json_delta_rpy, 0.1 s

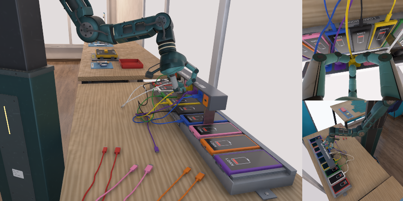R 127 -528 152, 32 -44 -84, 93 -4 38, 17, tips 0 -17 136, 14 8 135, -15 8 133. Base. Camera -692 -625 412, 90 25 -36, 28 -96 4

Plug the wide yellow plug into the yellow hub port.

{"arm": {"position": {"x": -0.8, "y": 1.6, "z": 1.1}, "rotation": {"roll": -0.9, "pitch": 0.4, "yaw": 0.1}, "grip": 0.28, "thumb": {"thumb_x": 0.0, "thumb_y": -2.2, "thumb_z": -0.1}, "index": {"index_x": 2.5, "index_y": 1.8, "index_z": 0.3}, "middle": {"middle_x": -3.9, "middle_y": 1.8, "middle_z": 0.1}}}
